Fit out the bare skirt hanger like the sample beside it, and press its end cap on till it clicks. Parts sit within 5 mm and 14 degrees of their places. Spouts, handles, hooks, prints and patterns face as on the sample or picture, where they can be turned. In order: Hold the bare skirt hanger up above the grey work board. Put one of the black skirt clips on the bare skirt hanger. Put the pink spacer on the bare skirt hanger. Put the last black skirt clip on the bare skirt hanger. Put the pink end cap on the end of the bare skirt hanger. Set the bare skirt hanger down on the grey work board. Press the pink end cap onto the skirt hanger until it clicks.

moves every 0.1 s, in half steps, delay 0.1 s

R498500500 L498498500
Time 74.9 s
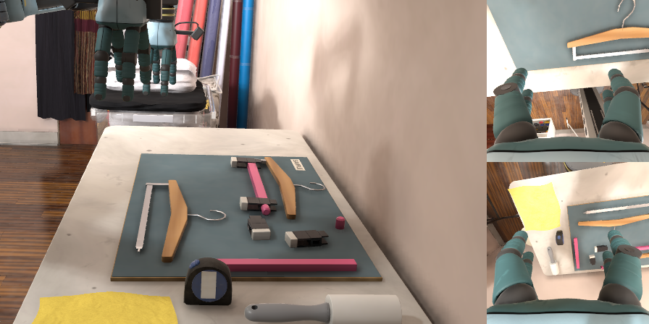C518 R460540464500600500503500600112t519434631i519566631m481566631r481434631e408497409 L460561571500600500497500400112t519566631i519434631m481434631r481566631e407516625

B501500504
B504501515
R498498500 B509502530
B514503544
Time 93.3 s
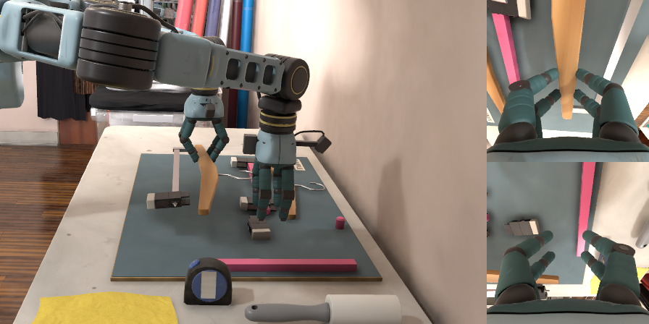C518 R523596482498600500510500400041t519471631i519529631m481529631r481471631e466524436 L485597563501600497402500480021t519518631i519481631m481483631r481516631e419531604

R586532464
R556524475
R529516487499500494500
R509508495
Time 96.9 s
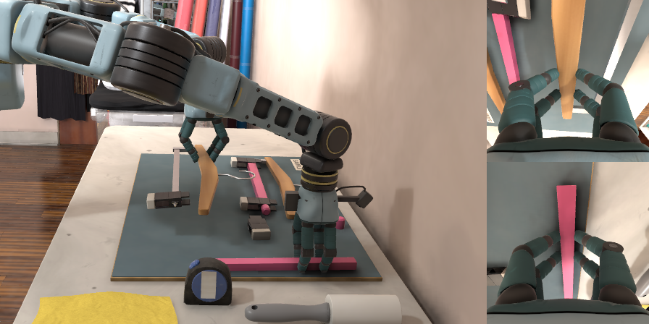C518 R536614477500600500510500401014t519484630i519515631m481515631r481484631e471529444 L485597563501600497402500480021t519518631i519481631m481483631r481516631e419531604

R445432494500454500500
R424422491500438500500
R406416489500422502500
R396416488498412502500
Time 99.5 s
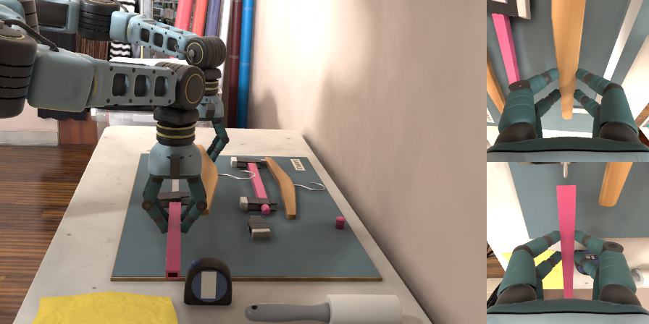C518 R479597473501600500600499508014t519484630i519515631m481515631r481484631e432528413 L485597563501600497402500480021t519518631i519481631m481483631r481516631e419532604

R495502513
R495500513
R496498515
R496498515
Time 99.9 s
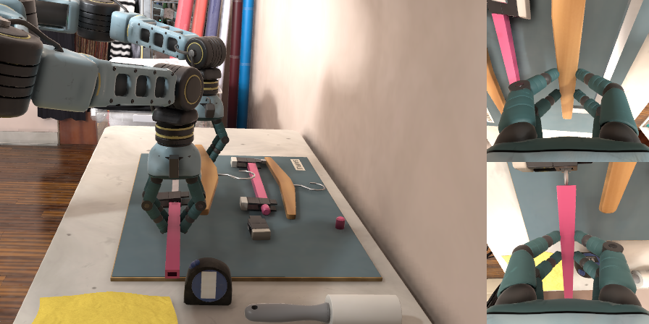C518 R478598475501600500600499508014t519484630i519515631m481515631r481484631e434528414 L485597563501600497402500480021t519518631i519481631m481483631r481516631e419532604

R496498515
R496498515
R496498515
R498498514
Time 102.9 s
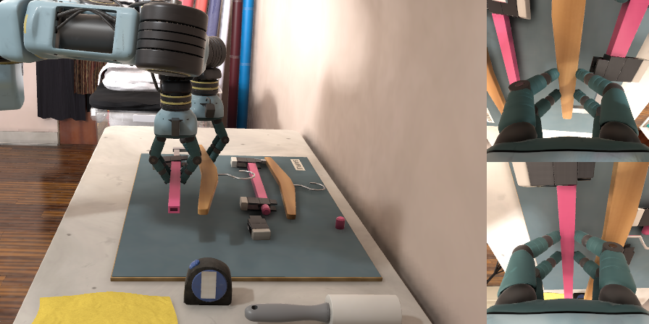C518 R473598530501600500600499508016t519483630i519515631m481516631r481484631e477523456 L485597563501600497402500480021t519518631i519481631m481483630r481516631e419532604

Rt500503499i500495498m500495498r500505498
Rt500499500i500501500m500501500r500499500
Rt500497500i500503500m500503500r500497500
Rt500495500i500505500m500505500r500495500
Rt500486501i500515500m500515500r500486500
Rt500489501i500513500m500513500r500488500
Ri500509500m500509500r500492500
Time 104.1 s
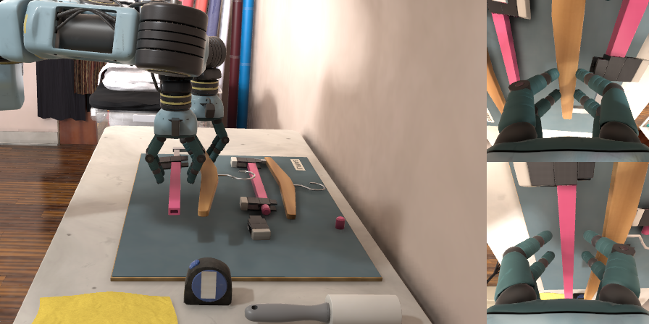C518 R473597530501600500600499508044t519470631i519530631m481530631r481470631e477523456 L485597563501600497402500480021t519518631i519481631m481483630r481516631e419532604

R497476470
R499466456
R509460437500498500500
R524462427
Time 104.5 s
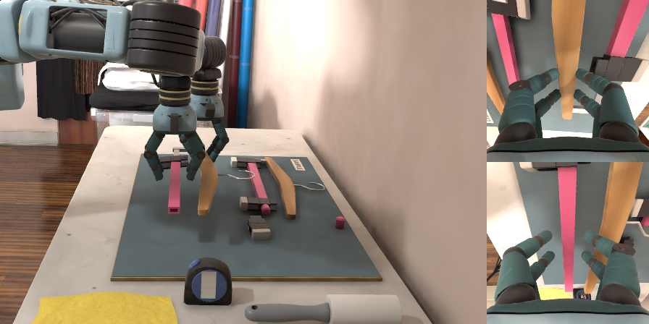C518 R473593523501600501600498509044t519470631i519530631m481530631r481470631e473522448 L484597563500600496402500480021t519518631i519481631m481483630r481516631e419532604

R552470430500496500500
R578480443498496500500
R605496466498494500500
R619512488e515494522
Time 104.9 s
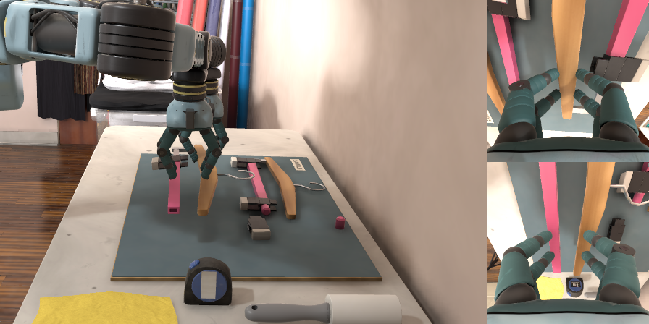C518 R485589512501600501599499511044t519470631i519530631m481530631r481470631e468522439 L484597563500600496402500480021t519518631i519481631m481483630r481516631e419532604

R625530506498494500500
R622544514
R605550516500496498500
R584550512500496498500
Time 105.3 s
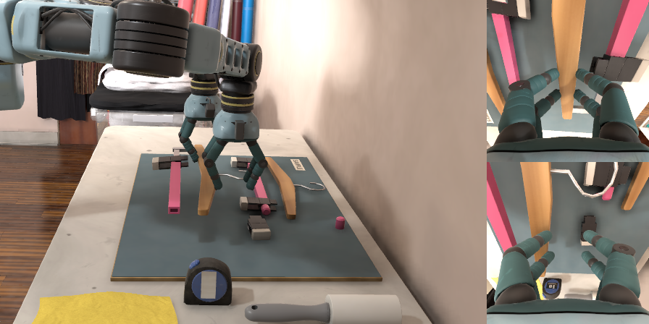C518 R506595514499600500599501514044t519470631i519530631m481530631r481470631e473523447 L485597563500600496402500480021t519518631i519481631m481483630r481516631e419532605

R553538510
R531526507
R513514505
hold
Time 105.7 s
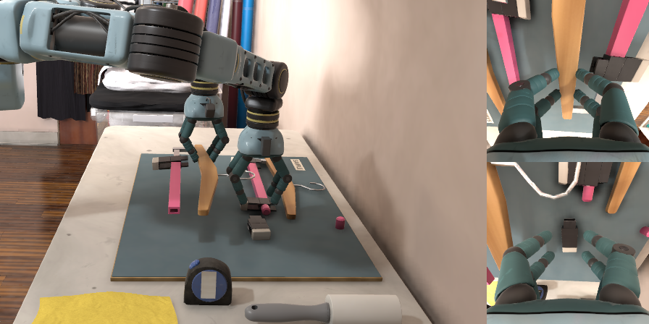C518 R514601515500600500599500515044t519470631i519530631m481530631r481470631e476525452 L484597563500600496402500480021t519518631i519481631m481483630r481516631e419532605

hold
hold
hold
R496508502
R496518502
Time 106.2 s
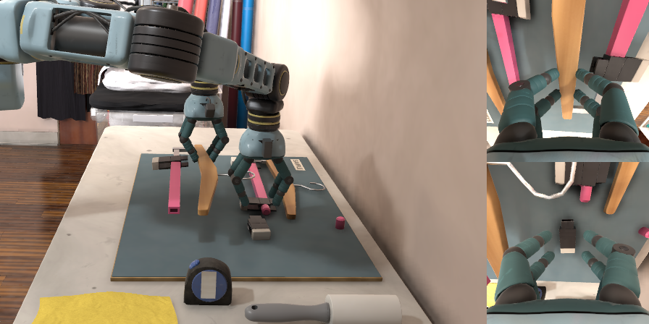C518 R514602515500600500599500515044t519470631i519530631m481530631r481470631e476525452 L484597563500600496402500480021t519518631i519481631m481483630r481516631e419532605

R496536500
R498548500
R498554500
R498552500
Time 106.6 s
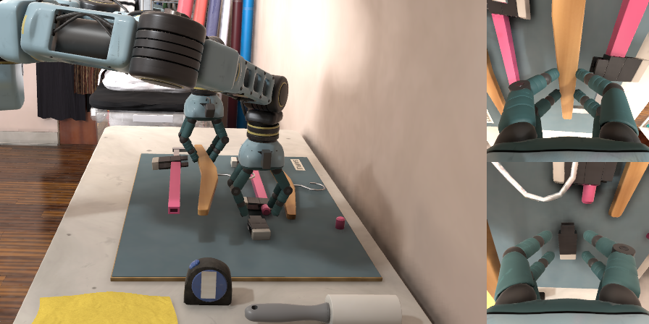C518 R514609515500600500599500515044t519470631i519530631m481530631r481470631e476528454 L484597563500600496402500480021t519518631i519481631m481483630r481516631e419532605

R498540500
R496526500 Lt500474488i500541472r500460472
R496512500
hold
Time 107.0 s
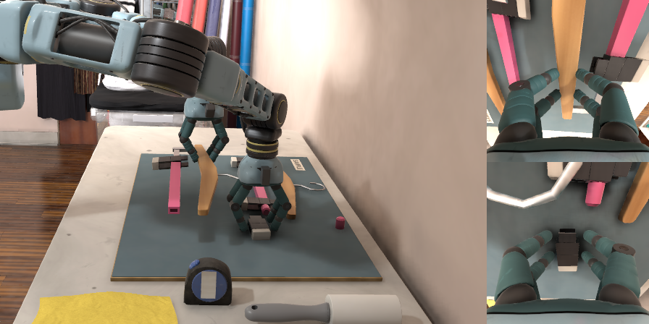C518 R514615515500600500599500515044t519470631i519530631m481530631r481470631e477530455 L484597563500600496402500480021t519518631i519481631m481483630r481516631e419532605

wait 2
R498498500t500505500i500495500m500495500r500506500
hold
Rt500505500i500495500m500495500
Rt500505500i500495500m500494500r500506500
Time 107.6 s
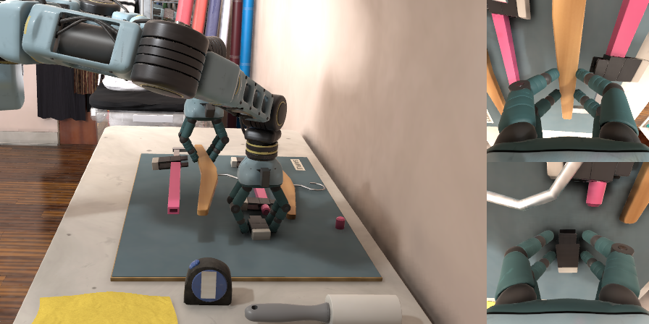C518 R514615515500600500599500515036t519474631i519527631m481527631r481474631e477530455 L484597563500600496402500480021t519518631i519481631m481483630r481516631e419532605

Rt500505500i500495500m500494500r500506500
Rt500505500i500495500m500494500r500506500
Rt500505500i500495500m500497500r500503500
Rt500505500i500495500m500500499r500501499
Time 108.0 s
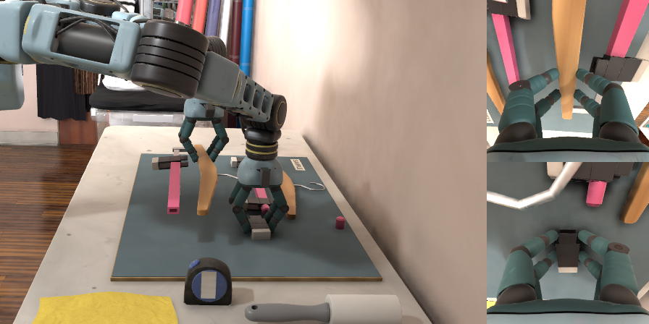C518 R514615515500600500599500515025t519480631i519521631m481522632r481477632e477530455 L484597563500600496402500480021t519518631i519481631m481483630r481516631e419532605

Rt500505500i500495500m500500499
Rt500505500i500495500
Rt500501500i500495500
Rt500505498i500494498m500492498r500508498
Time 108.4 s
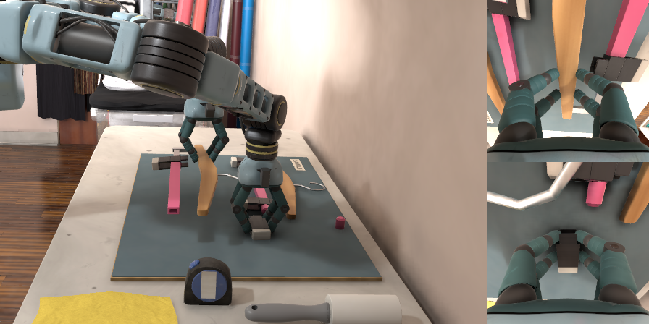C518 R514615515500600500599500515017t519484632i519517631m481523631r481477631e477530455 L484597563500600496402500480021t519518631i519481631m481483630r481516631e419532605

Rt500510496i500487494m500484495r500515495
Rt500514494i500481491m500479492r500521492
Rm500480493
Rt500512495
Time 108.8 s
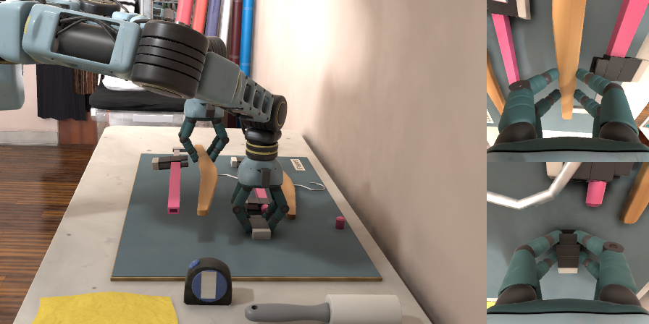C518 R514615515500600500599500515013t519486630i519515630m481521631r481480631e477530455 L485597563500600496402500480021t519518631i519481631m481483630r481516631e419532605

Rr500519493
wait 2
R496490500
R496478498500504500500
R489458493500516500500
R480438484500530500500
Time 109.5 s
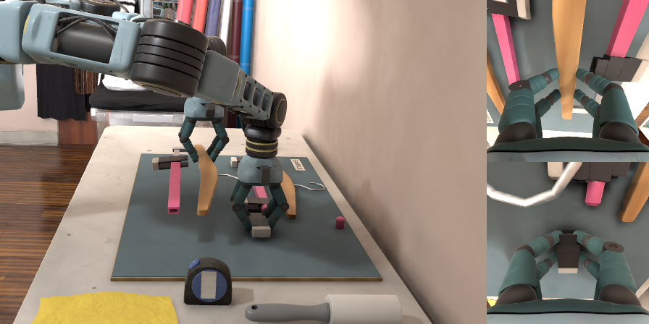C518 R514612515500600500599500513012t519486630i519515630m481521631r481480630e476529454 L485597563500600496402500480021t519518631i519481631m481483630r481516631e419532605

R469416473500552500500
R457404463500570500500e471466439
R446404452500586502500
R437414443500594502500
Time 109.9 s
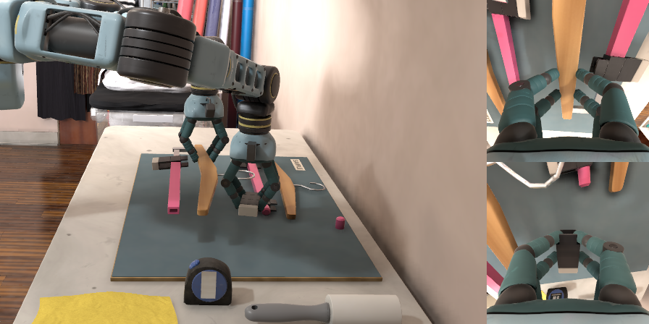C518 R508598509501600501597499476012t519486630i519515630m481521631r481480630e471524444 L485597563500600496402500480021t519518631i519481631m481483630r481516631e419531604

R428440432500598502500
R419464425500600502500
R412490418500600502500
R406508414500600504500
